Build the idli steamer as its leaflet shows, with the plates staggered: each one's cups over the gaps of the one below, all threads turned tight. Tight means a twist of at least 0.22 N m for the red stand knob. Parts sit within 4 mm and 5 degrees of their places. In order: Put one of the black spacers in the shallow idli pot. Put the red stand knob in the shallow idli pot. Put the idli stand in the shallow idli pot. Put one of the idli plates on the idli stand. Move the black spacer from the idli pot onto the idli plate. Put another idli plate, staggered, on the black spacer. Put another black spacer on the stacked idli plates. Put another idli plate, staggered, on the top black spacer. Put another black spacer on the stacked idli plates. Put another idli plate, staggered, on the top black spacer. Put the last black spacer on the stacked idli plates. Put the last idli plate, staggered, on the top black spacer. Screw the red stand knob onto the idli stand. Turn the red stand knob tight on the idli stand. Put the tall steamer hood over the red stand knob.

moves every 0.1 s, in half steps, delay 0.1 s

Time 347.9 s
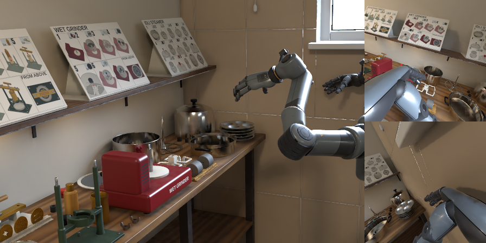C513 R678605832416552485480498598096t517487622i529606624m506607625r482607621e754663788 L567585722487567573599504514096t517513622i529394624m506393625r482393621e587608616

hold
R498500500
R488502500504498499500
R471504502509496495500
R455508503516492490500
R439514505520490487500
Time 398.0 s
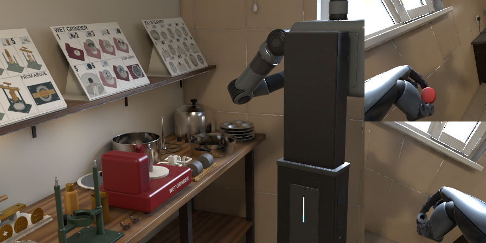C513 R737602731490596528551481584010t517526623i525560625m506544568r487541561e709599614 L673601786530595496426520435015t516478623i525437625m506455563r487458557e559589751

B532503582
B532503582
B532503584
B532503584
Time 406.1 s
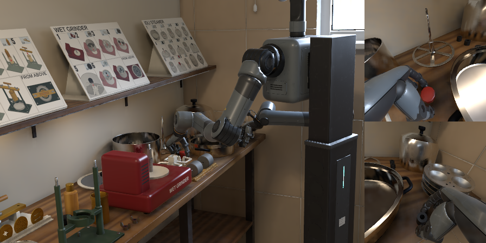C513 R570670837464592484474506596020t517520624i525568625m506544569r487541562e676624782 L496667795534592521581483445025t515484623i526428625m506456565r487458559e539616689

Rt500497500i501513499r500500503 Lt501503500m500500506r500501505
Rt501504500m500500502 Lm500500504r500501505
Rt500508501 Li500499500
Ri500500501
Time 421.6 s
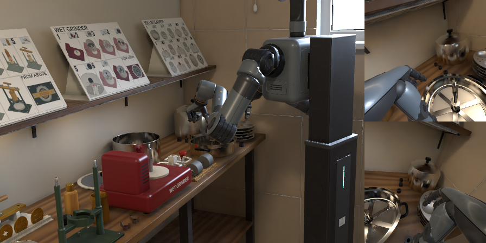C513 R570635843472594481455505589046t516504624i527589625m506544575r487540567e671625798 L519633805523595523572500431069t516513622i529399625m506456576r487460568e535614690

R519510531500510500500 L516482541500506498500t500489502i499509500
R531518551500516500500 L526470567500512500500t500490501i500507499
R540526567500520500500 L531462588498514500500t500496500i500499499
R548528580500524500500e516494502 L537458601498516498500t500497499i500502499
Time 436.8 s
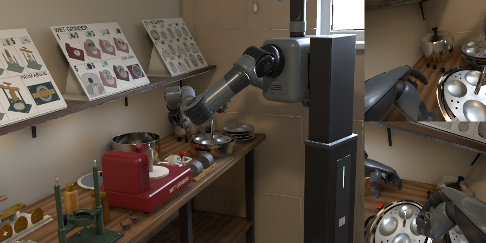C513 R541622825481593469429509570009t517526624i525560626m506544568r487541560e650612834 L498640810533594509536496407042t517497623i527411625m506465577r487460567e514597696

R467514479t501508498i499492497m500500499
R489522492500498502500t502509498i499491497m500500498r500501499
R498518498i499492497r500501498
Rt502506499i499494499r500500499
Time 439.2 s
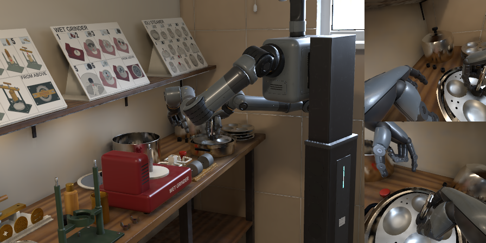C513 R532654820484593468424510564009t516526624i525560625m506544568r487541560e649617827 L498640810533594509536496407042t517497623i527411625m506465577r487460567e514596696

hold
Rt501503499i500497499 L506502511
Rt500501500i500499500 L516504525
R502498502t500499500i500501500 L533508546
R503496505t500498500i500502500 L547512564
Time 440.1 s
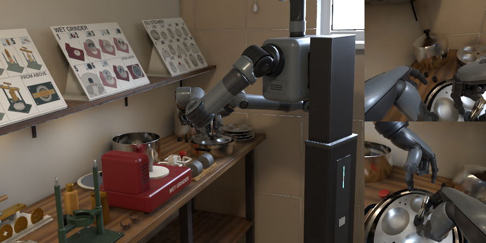C513 R533652821484593468424509565013t516523624i525563626m506544568r487541560e650616828 L512644829533594509536496407042t517497623i527411625m506465577r487460567e517603712

R560476560502518500500t501485500i502518500m500500506r500499505 L567516593
R578494575502528500500t501483499i502518499r500499504 L567516593
R583504582502532500500i501513499r500500503 L567516593
R582506583502534500500t500494500m500500501e574488491 L565516591
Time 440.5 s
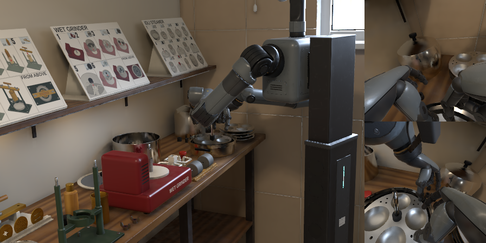C513 R546647834479594471434508575037t517509624i527581626m506544573r487540565e662615829 L526648849533594508536495407042t517497623i527411625m506465577r487460567e523606732

R582506583502534498500t500499500m500500501 L560516584
R583506582502534498500 L552514571
R583506582502534500500 L537510550502500500500
R583506582504532499500e555484484 L522506530
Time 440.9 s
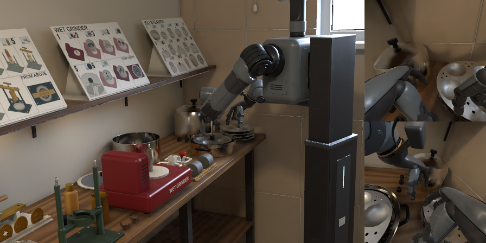C513 R564648852473594478455508589047t517503624i527589625m506544575r487540567e678612827 L540651868533594508536495407042t517497623i527411625m506465577r487460567e532605750

R583508582504532499500e549482487 L508502513
R579510579502534500500e541486484
R574514574502532500500e531490483 L498500500500500500500
R565516567504526499500e523494485
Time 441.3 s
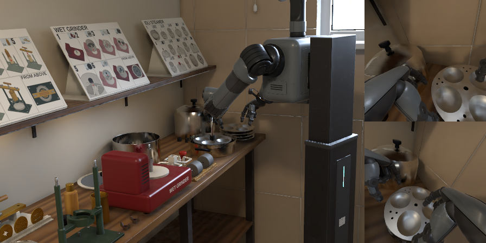C513 R582650871468594487479506598047t517503623i527589625m506544575r487540567e689609823 L542652872533594509536496407042t517497623i527411625m506465577r487460567e535603754

R545512547502518498500e513496492
R528508529502512498500e507498495
R512504512
R502502500500502500500
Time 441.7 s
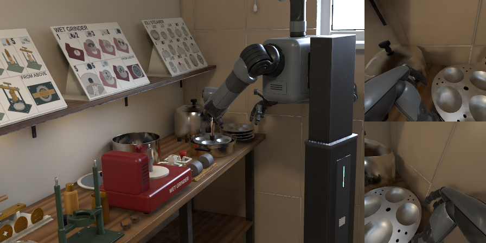C513 R593653882467594494494504600047t517503623i527589625m506544575r487540567e692607821 L542652872533594509536496407042t517497623i527411625m506465577r487460567e535603754

hold
R500500500
Rm500497499
hold
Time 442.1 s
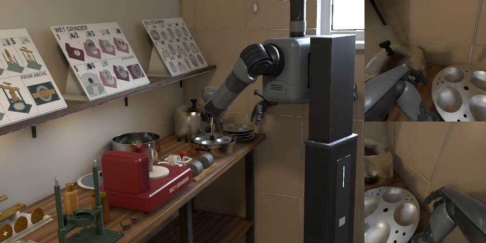C513 R593653882467594494495505600047t517503623i527589625m506544575r487540567e692607820 L542652872533594509536496407042t517497623i527411625m506465577r487460567e535603754

hold
Rm500497499
hold
Rm500497499
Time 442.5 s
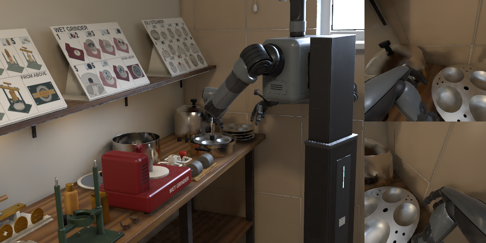C513 R593653882467594494495504600045t517503623i527589625m506540574r487540567e692607820 L542652872533594509536496407042t517497623i527411625m506465577r487460567e535603754

Rm500498500
Rm500498500
Rm500499501
Rm500499501
hold
Rm500499501
Rm500499501
Rm500499501
R502508498m500499501 L502508498
R502518498m500499501 L502520498
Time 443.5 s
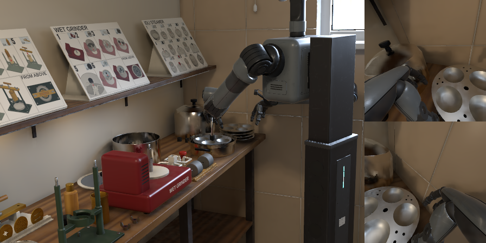C513 R593653882467594494495504600043t517503623i527589625m506536575r487540567e692607820 L542652872533594509536496407042t517497623i527411625m506465577r487460567e535603754

R500526498 L504528501
R498528500m500500501 L506528501
R496522499 L508522501
R490512498 L510516502
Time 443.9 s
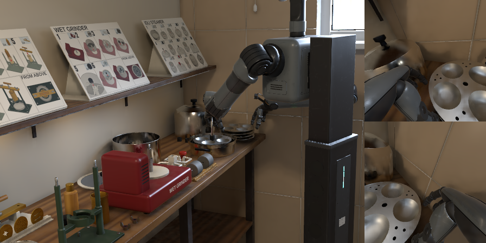C513 R593659882467594494495505600042t517503623i527589625m506535576r487540567e692609819 L543658872533594508536496407042t517497623i527411625m506465577r487460567e536604755

R486506498 L514508502
R484502496 L516502502
R486498496 L514498504
R490498498 L510498503
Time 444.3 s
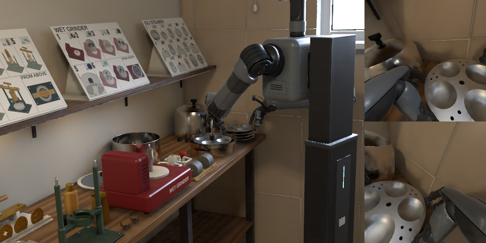C513 R590660881468594494495504600042t516503623i527589625m506535577r487540567e689610819 L546659872533594509536496407042t515497623i527411625m506465577r487460567e538605755

R492496499 L510496503
R492492497 L510492502
R492484497 L508484501
R494478497i500498500 L508480501
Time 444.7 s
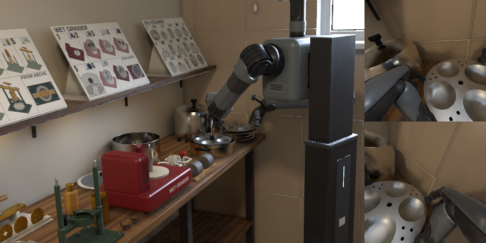C513 R590659881468595494495505600043t514503623i528590625m506535577r487540567e689611819 L546658872533594508536496407042t514497623i527411625m506465577r487460567e538605755

R494484497 L508484501
hold
hold
hold
R491488493 L505488497
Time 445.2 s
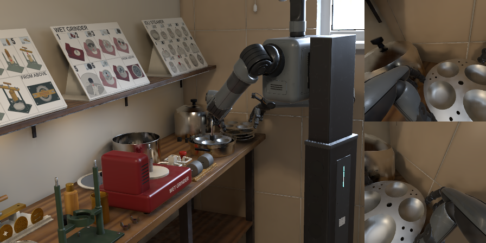C513 R590657881468594494495505600043t514503623i527589624m506535577r487540567e689610820 L546656872533594508536496407042t514497623i527411625m506465577r487460567e538605755

R486474484 L500476488e480498487
R478456470e495498509 L491458476e464494474
R470438459 L485438463e457494465
R464420448 L479422452e456494455
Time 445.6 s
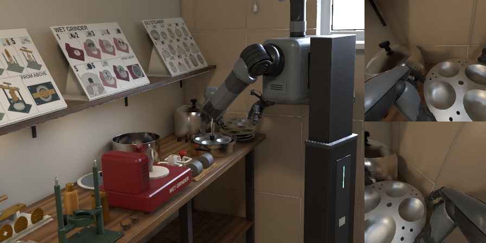C513 R588650878468594494495504600043t514503623i527590624m506535577r487540567e689610820 L544650869533594509536496407042t514497623i527411625m506465577r487460567e533604752

R459412437 L473412441500500498500e455494449
R453416426 L466416430500498498500e455494440
R448428417500496500500 L462428421
R441446408 L455444412
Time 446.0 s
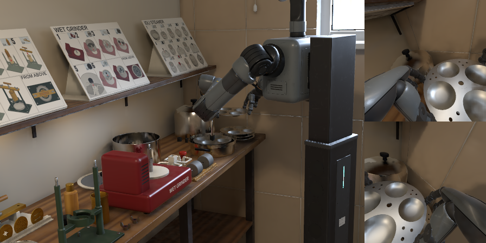C513 R579633864467594495495504600043t514503623i527590624m506535577r487540567e683612823 L536632855533594510537497407042t514497623i527411625m506465577r487460567e523603740

R438462401 L450462403
R437476397e421522502 L449478399498500500500
R435486397498498502500e417520497 L449486399
R437490399e415520489 L448490401
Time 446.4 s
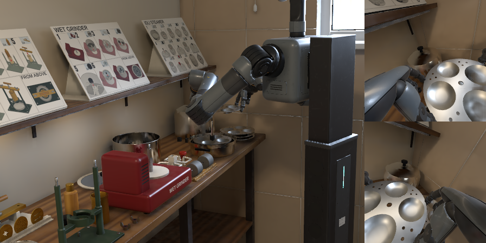C513 R567626843468595495494503600043t514503623i527590624m506535577r487540567e669617824 L524625834532594510538497407043t514497623i527411625m506465577r487460567e516602721

R438492401498498500500e416516483 L452492406
R448502417e430512481 L462502419
R461512439e454508483 L473514439
R477520466 L489522468
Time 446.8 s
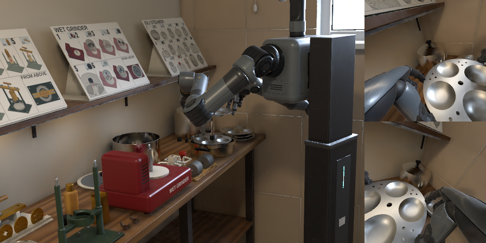C513 R555626825468595494493504600043t514503623i527590624m506535577r487540567e652620821 L513625815532594509538496407043t514497623i527410625m506465577r487460567e514599701

R490522486 L500522490500500500500
R495514495 L506514499
R496504497
R496500497
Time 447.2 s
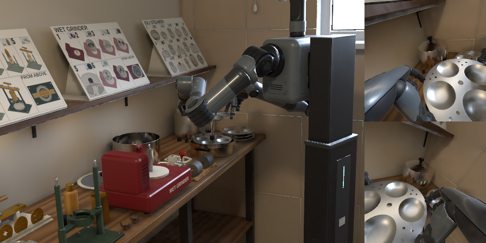C513 R554629822468595494493504600043t513503623i527589624m506535577r487540567e650621819 L511629812532594509538496408043t514497623i527410625m506465577r487460567e516599696

hold
R496500497 L508500503
R496504499498500500500 L507506505498500498500
R496510499494500499500 L507512505496500497500
